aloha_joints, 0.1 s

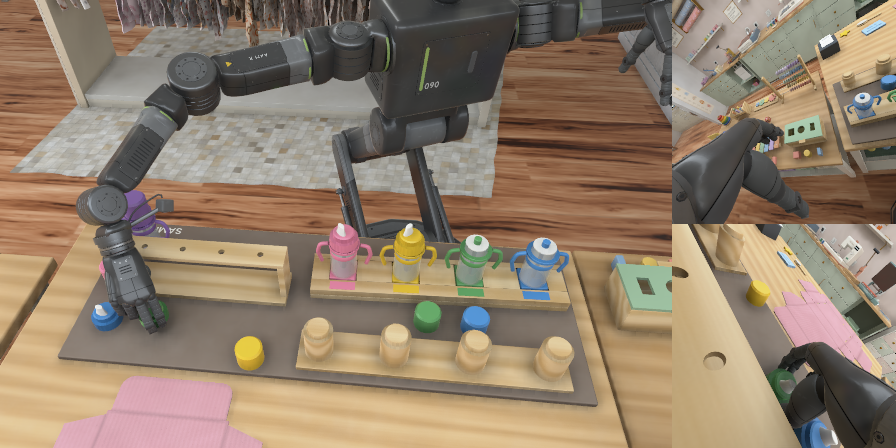R joints 85 90 -101 52 139 -52 -66, 369 -722 36, 0 0 -100, 99 16 0, 45, tips 15 17 124, 24 77 125, 6 78 125, -10 40 61, -21 40 55. L joints 117 63 -64 126 92 -104 62, 374 243 351, 0 0 -100, -100 0 0, 96, tips 15 12 123, 21 -106 124, 4 -106 125, -13 -107 122, -28 -104 102. Torso joints 229. Base. Camera 1028 -556 855, -67 20 -71, 30 95 -1
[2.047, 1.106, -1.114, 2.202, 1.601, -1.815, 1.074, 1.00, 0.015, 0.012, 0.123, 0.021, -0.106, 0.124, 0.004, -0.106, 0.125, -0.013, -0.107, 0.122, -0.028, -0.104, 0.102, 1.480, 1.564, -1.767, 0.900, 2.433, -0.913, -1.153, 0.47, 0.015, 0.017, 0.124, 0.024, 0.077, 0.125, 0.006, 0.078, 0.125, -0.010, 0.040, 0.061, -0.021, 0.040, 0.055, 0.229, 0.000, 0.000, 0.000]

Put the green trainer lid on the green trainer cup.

[2.046, 1.106, -1.114, 2.202, 1.601, -1.815, 1.073, 1.00, 0.015, 0.012, 0.123, 0.021, -0.106, 0.124, 0.004, -0.106, 0.125, -0.013, -0.107, 0.122, -0.028, -0.104, 0.102, 1.536, 1.578, -1.692, 0.916, 2.306, -1.024, -1.124, 0.32, 0.019, 0.053, 0.113, 0.022, 0.059, 0.122, 0.005, 0.059, 0.120, -0.010, 0.041, 0.059, -0.021, 0.039, 0.054, 0.229, 0.000, 0.000, 0.000]
